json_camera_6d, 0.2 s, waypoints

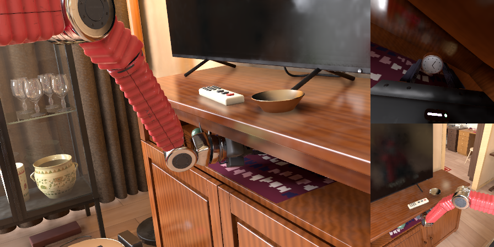R 253 55 1019, 98 -3 21, 20 -21 -96, 70. Camera 1003, -11 -96 -25
{"arm": {"position": [0.253, 0.055, 1.019], "rotation": [-0.071, -0.977, 0.201, 0.198, -0.211, -0.957], "gripper": 0.070}}

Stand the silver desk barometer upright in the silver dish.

{"arm": {"position": [0.244, 0.055, 1.017], "rotation": [-0.106, -0.976, 0.192, 0.182, -0.209, -0.961], "gripper": 0.060}}
